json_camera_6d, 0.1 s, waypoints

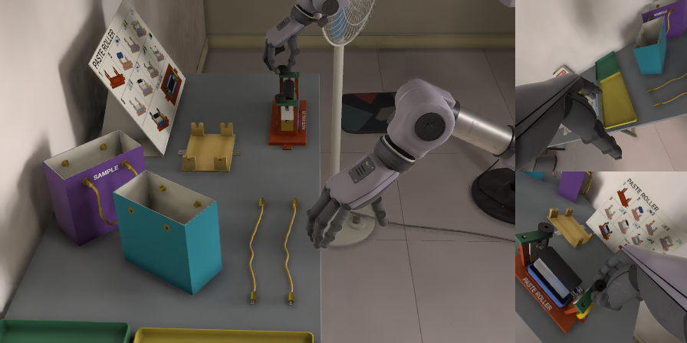R 67 -281 1994, 5 82 57, -97 16 -16, 18, tips 15 29 124, 22 62 125, 5 63 125, -12 42 56, -28 39 52. L 147 87 1187, 3 82 57, 98 -14 14, 96, tips 15 12 123, 26 -105 124, 5 -106 125, -16 -106 122, -40 -102 103. Base. Camera 1041, -3 -82 -57
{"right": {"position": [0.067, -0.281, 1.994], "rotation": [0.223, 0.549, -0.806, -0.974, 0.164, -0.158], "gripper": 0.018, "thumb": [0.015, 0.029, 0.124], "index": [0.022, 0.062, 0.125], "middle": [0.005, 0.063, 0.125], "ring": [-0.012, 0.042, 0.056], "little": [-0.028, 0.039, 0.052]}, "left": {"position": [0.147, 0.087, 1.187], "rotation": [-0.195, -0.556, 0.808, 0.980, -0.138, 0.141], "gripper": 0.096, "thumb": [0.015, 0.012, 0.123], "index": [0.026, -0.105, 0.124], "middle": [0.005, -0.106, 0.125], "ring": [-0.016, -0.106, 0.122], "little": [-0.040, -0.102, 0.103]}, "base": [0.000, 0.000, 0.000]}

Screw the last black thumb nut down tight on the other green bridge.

{"right": {"position": [0.067, -0.281, 1.995], "rotation": [-0.036, 0.575, -0.817, -0.999, 0.011, 0.052], "gripper": 0.004, "thumb": [0.017, 0.049, 0.118], "index": [0.021, 0.052, 0.121], "middle": [0.005, 0.051, 0.120], "ring": [-0.011, 0.042, 0.056], "little": [-0.027, 0.040, 0.051]}, "left": {"position": [0.147, 0.086, 1.187], "rotation": [-0.193, -0.556, 0.809, 0.981, -0.136, 0.140], "gripper": 0.096, "thumb": [0.015, 0.012, 0.123], "index": [0.026, -0.105, 0.124], "middle": [0.005, -0.106, 0.125], "ring": [-0.016, -0.106, 0.122], "little": [-0.040, -0.102, 0.103]}, "base": [0.000, 0.000, 0.000]}
